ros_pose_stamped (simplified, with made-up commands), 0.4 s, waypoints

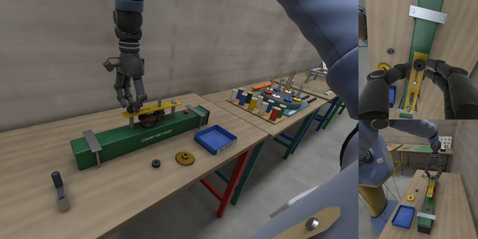R 675 -55 190, -1 0 -100, 99 16 -1, 32, tips 0 -28 177, 15 27 178, -15 27 178. Camera 152 163 472, 65 -56 -51, -60 -80 11
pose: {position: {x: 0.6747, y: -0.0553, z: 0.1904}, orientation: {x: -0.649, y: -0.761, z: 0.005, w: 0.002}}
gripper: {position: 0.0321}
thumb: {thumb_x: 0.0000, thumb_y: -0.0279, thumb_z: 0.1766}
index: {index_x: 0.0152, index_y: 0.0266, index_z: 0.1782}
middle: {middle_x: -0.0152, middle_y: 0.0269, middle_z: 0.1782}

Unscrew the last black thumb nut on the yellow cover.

pose: {position: {x: 0.6744, y: -0.0545, z: 0.1796}, orientation: {x: -0.647, y: -0.762, z: 0.002, w: -0.001}}
gripper: {position: 0.0083}
thumb: {thumb_x: 0.0000, thumb_y: -0.0211, thumb_z: 0.1766}
index: {index_x: 0.0152, index_y: 0.0199, index_z: 0.1782}
middle: {middle_x: -0.0152, middle_y: 0.0202, middle_z: 0.1781}
